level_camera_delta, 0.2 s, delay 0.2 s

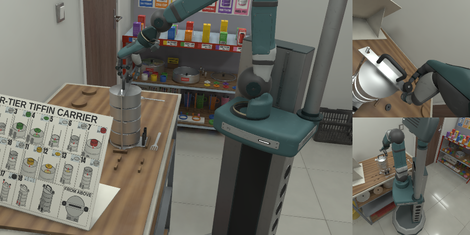R -143 473 1270, 2 99 11, -100 1 10, 19, tips 15 23 124, 15 71 125, 6 43 74. Base. Camera 1620, 3 45 90, 100 -6 0

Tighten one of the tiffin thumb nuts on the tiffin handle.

R500500498528464502492t500504500i500492500m500500500
